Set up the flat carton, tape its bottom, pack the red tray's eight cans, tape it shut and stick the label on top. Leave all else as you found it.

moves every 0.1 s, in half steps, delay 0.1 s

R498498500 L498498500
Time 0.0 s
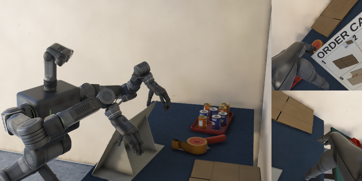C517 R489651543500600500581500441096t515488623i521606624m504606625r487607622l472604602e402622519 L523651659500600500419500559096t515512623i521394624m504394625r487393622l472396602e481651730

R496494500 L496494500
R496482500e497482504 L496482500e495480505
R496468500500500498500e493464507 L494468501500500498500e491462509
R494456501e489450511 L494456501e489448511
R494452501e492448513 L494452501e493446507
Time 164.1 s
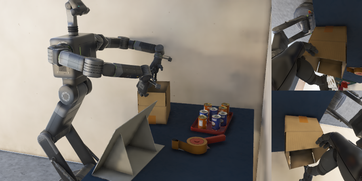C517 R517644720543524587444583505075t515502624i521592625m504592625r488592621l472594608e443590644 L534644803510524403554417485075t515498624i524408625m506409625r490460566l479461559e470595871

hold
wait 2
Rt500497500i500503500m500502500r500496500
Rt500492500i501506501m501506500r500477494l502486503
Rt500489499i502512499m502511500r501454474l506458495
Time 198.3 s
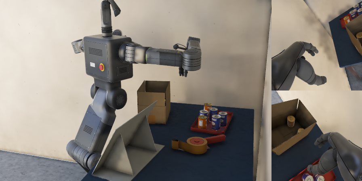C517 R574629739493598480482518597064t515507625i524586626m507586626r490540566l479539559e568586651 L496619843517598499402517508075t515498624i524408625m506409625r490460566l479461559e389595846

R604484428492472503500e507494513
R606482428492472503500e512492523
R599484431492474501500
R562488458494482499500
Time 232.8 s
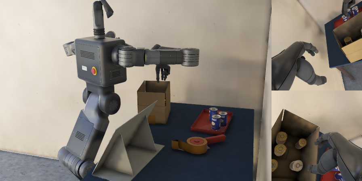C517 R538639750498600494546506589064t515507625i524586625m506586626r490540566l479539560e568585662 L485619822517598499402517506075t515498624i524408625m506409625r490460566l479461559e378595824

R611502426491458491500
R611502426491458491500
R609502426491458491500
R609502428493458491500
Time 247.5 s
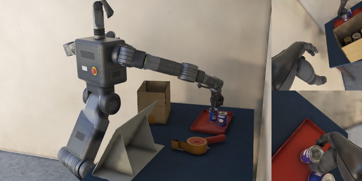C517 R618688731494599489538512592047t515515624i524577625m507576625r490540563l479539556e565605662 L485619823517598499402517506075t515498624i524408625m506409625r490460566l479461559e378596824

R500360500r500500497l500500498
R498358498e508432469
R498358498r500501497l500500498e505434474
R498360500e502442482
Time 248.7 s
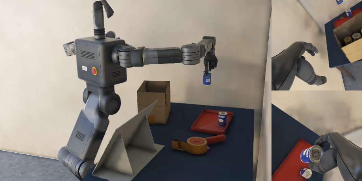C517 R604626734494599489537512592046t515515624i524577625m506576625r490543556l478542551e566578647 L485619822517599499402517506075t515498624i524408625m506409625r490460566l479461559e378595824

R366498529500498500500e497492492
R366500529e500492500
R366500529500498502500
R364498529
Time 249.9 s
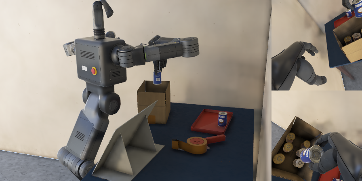C517 R527628751495599489533512593046t515515624i524577625m506576625r489543556l478542551e568573669 L485619823517598499402517506075t515498624i524408625m506409625r490460566l479461559e378595824

R488620499
R499628494e501578506
R499626490e496578504
R495618487e494572499
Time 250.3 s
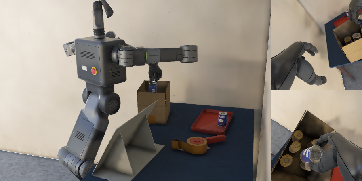C517 R522649753494599488533513593046t515516624i524577625m506576625r489543556l478542551e568585675 L485619823517598499402517506075t515498624i524408625m506409625r490460566l479461559e378595824

R497604490e492564499
R499594494e490558501
R500586498e490552503
R500578498e488548503
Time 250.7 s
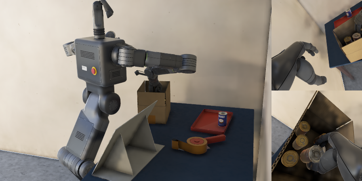C517 R522672751494599488533513593046t515516624i524577625m506576625r489543556l478542551e567599675 L485619823517598499402517506075t515498624i524408625m506409625r490460566l479461559e378595824

R500564498e490540501
R500548496e492528501
R500526498
hold
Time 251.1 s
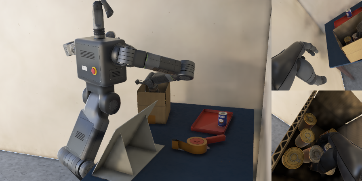C517 R522686751494599488533513593046t515515624i524577625m506576625r489543556l478542551e564607676 L485619823517598499402517506075t515498624i524408625m506409625r490460566l479461559e378595824

Rt500523495m501487496
hold
hold
R500498496t501512498i499494499m500493498
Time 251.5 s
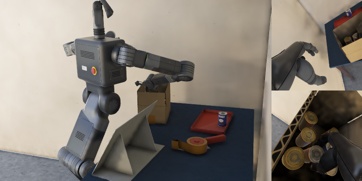C517 R522687751495599489533512593046t514515624i524577625m507576625r489543556l478542551e564607676 L485619823517598499402517506075t515498624i524408625m506409625r490460566l479461559e378595824

Rt501500500i500501500m499500500
Rt501499500m499501500
Ri500502500m499502500
Rt500499500i500502500m500502500
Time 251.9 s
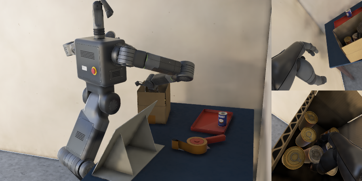C517 R522687751495599489533512593050t515513624i524578625m506577626r489543556l478542551e564607676 L485619823517598499402517506075t515498624i524408625m506409625r490460566l479461559e378595824

Rt500498500i500503500m500502500
Rt500493500i500508500m500508500r500498504l500499503
Rt500494500i500506500
Rt500497500r500498507l501498505
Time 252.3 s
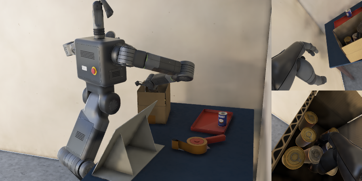C517 R522687751495599489533512593057t515510624i524583625m506581626r490543557l478542552e564607676 L485619823517598499402517506075t515498624i524408625m506409625r490460566l479461559e378595824

Rr500500504l501499503
R500470500r500500504l500500503
R500418500l500500502
R502374500r500500502e519426494
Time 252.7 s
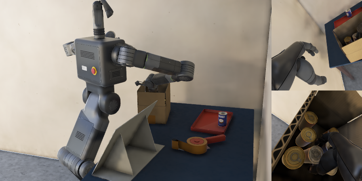C517 R522685751494599489534513593064t515507624i524586625m506587626r490541563l478540556e564607676 L485619823517598499402517506075t515498624i524408625m506409625r490460566l479461559e378595824

R502360498r500500502l501500501e519412494
R500360500l501500501e515412496
R500362500r500499501e508412497
R515374496500500500500l500499501
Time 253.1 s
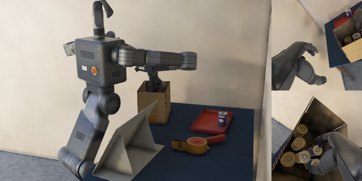C517 R522660751495599489534512593064t515507624i524586625m506587626r490541565l478540558e568591675 L485619823517598499402517506075t515498624i524408625m506409625r490460566l479461559e378595824

R538400486500502500500
R572436472502504500500
R604470458502506500500
R625494450504508500500
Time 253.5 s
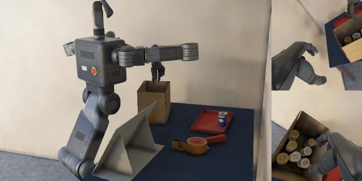C517 R529639749495599490535511593064t515507624i524586625m506587626r490540566l478539559e569579666 L484619823517598499402517506075t515498624i524408625m506409625r490460566l479461559e378595824

R631500447504508500500e481504387
R631502449504508500500e477500405 Le498494500
R629500448502508500500
R631502449502508498500
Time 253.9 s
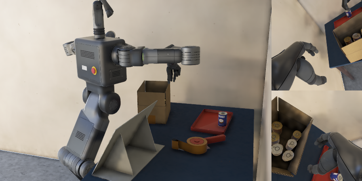C517 R554639740494600493539509591064t515507624i524586625m506587626r490540566l478539559e565579644 L485619822517598499402517506075t515498624i524408625m506409625r490460566l479461559e378595824

R628498450504508498500
R629500448504508498500
R631500449504508498500
R629500448502508498500
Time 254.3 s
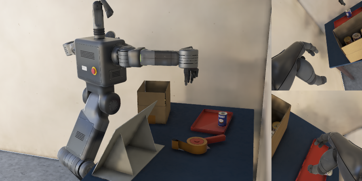C517 R580639730493600495545507589064t515507624i524586625m506587626r490540566l478539559e561581633 L485619822517598499402517506075t515498624i524408625m506409625r490460566l479461559e378595824

R631500449502508498500e500500496
R627502450502508498500e503498506
R624504452504508498500
R612518456502508498500
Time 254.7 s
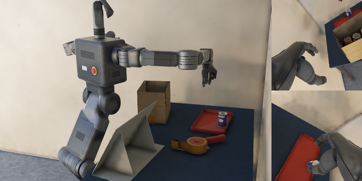C517 R606639720493600498549505587064t515507624i524586625m506587626r490540566l478539559e560581632 L485619822517598499402517506075t515498624i524408625m506409625r490460566l479461559e378595824

R597536463502506498500
R570562472500504498500
R544590481
R521612490500502498500
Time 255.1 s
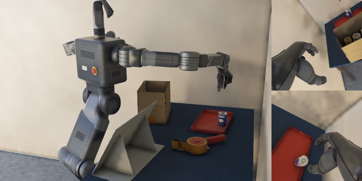C517 R625647712493600500553504585064t515507624i524586625m506587626r490540566l478539559e563585637 L485619822517598499402517506075t515498624i524408625m506409625r490460566l479461559e378595824

R509628495e508548533
R500606500
R498556500
R498512500
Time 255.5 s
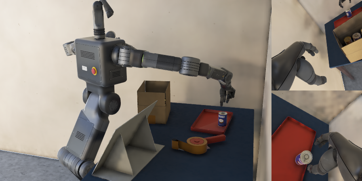C517 R628670711493600499554504584064t515507624i524586625m506587626r490540566l478539559e564594643 L485619822517599499402517506075t515498624i524408625m506409625r490460566l479461559e378595824

hold
hold
hold
hold
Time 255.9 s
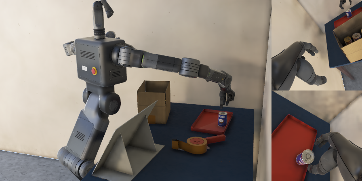C517 R628672711494600500554504584064t515507624i524586625m506587626r490540566l478539559e564595644 L485619822517598499402517506075t515498624i524408625m506409625r490460566l479461559e378595824

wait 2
R498534502
R498570502
R498582502
R500562500
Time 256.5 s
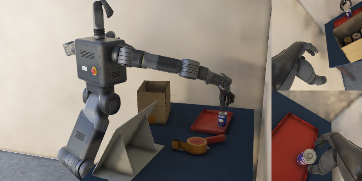C517 R628678711494600500554504584064t515507624i524586625m506587626r490540566l478539559e564598646 L485619822517598499402517506075t515498624i524408625m506409625r490460566l479461559e378595824

R498534500
hold
R498498500
hold
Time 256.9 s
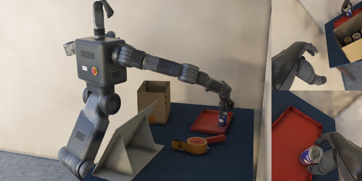C517 R628687711494600500554504584064t515507624i524586625m506587626r490540566l478539559e564604649 L485619822517599499402517506075t515498624i524408625m506409625r490460566l479461559e378595824

hold
Rt500505500i500495500m500495500
hold
Rt500505500i500495500m500495500
Rt500504500i500495500m500495500
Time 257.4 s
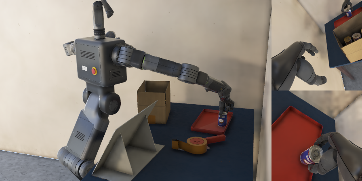C517 R628687711494600500554504584057t515511624i524582625m506583626r490540566l478539559e564604649 L485619822517598499402517506075t515498624i524408625m506409625r490460566l479461559e378595824

Rt500504500i500495500m500495500
Rt500504500i500495500m500494500
Rt500499500i499500500m500494500
Rt501504500i499498500m500498499
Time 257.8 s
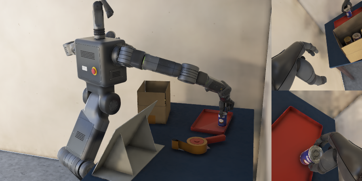C517 R628687711494600500554504584049t515514624i524578625m506577626r490540566l478539559e564604649 L485619822517598499402517506075t515498624i524408625m506409625r490460566l479461559e378595824

Rt501514498i499494499m500495498r500501498l501500498
Rt501524496i499490498m500492497r500500497
R498468500t501524495i499489498m500490497l501501497
R498418500t502524495i499487498m500488497r500500497e505448472
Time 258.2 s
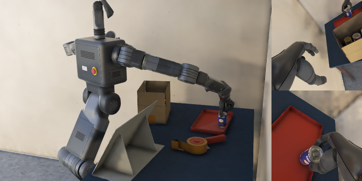C517 R628687711494600500554504584046t515515624i523577625m506576625r490540564l479539558e564604649 L485619822517598499402517506075t515498624i524408625m506409625r490460566l479461559e378595824

R500372500r500500497l501501498e506428462
R498354498r500500497l500500498e499428458
R498352498500498500500r500500497l500500498e494440463
R498356500500492502500e497450477
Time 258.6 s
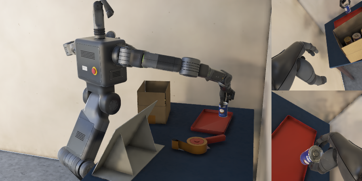C517 R628667711494600500554503584046t515516624i524576625m506576625r490540561l479540555e564592642 L485619822517599499402517506075t515498624i524408625m506409625r490460566l479461559e378595824

R496358504500490502500r500501497l500501498e498454486
R491368505500488500500e499458490
R481378512500490500500
R461402520500490500500r500501499l500501498
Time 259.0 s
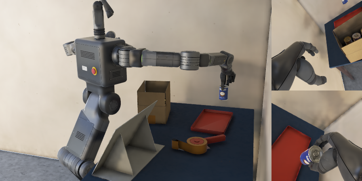C517 R628640712494600499549503587046t515516624i524576625m506576625r490541558l478541552e563583638 L485619822517598499402517506075t515498624i524408625m506409625r490460566l479461559e378595824

R438428535500490500500
R414456549500488500500
R396476563500488502500r500501499
R386490567500490502500e498490498
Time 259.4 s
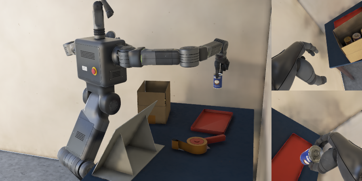C517 R617625718494600499543503590046t515516624i524576625m506576625r490542557l478542551e562579636 L485619822517598499402517506075t515498624i524408625m506409625r490460566l479461559e378595824

R379496571500490500500e502492504
R377500570502490500500e505492513
R377500572502488500500e509492525
R379500571500490502500e512490534
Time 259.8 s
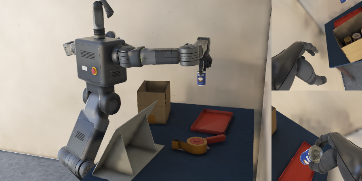C517 R594624732495600498536503593046t515516624i524576625m506576625r490542556l478542550e562577636 L485619822517598499402517506075t515498624i524408625m506409625r490460566l479461559e378595824

R379498571500490502500e515488546
R381500569500490502500e516486556
R379498571500490500500e517486566
R381498571500490500500e515484576
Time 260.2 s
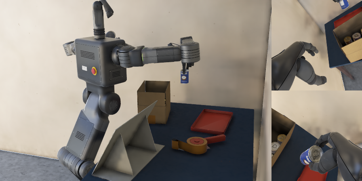C517 R570625746494600498529504596046t515516624i524576625m506576625r490542556l478542550e565575645 L485619822517599499402517506075t515498624i524408625m506409625r490460566l479461559e378595824

R379498571502490500500e512484588
R379500569502490500500e507486597
R382502567502490500500e502488603
R388506564500490502500
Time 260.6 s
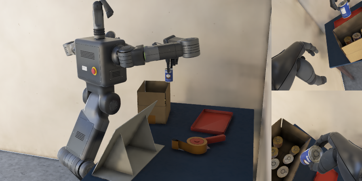C517 R547625760495600498523503597046t515516624i524576625m506576625r490542556l478542550e568572662 L485619823517598499402517506075t515498624i524408625m506409625r490460566l479461559e378595824

R409528552500492502500
R442568532500494500500
R472604513
R492626503e499570524
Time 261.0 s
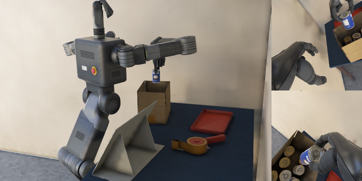C517 R528632771494600497517504598046t515516624i524576625m506576625r490542556l478542550e567574680 L484619823517598499402517506075t515498624i524408625m506409625r490460566l479461559e378595824

R500632500e498574516
R502626504e494574517
R501616506e490574517
R502604504e488568513
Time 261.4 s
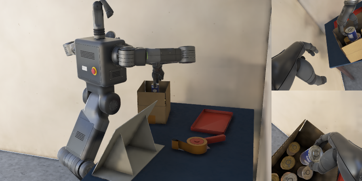C517 R527657773494600497517504599046t515516624i524576625m506576625r490542556l478542550e567588684 L485619823517598499402517506075t515498624i524408625m506409625r490460566l479461559e378595824

R500594500e489562505
R500584496e487554505
R500572496e488548503
R500558496e490538503
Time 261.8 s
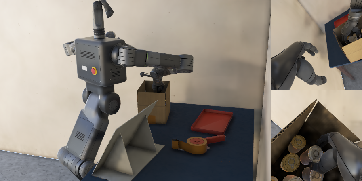C517 R527677774494600497517504599046t515516624i524576625m506576625r490542556l478542550e564601687 L485619823517598499402517506075t515498624i524408625m506409625r490460566l479461559e378595824

R500538498
R500516498
hold
hold
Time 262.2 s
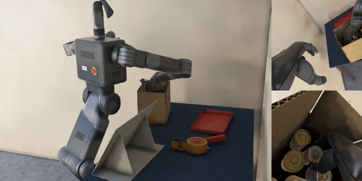C517 R527686774494600497517504599046t515516624i524576625m506576625r490542556l478542550e563606687 L485619823517598499402517506075t515498624i524408625m506409625r490460566l479461559e378595824

hold
hold
R500498496
R501498494
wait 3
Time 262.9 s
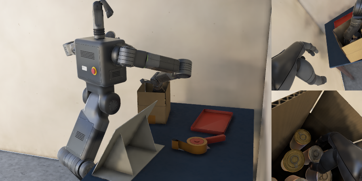C517 R527686773495600497517504599046t515516624i524576625m506576625r490542556l478542550e563606687 L485619823517598499402517506075t515498624i524408625m506409625r490460566l479461559e378595824

Rt501512498i499494499m500494499
Rt499500500i500499500m500499500
Rt500499500i500501500m500501500
Rt500499500i500502500m500502500
Rt500499500i500503500m500502500
Rt500498500i500503500m500503500
Rt500493500i500507500m500508500r500500503l500499503
Rt500494500r500499504
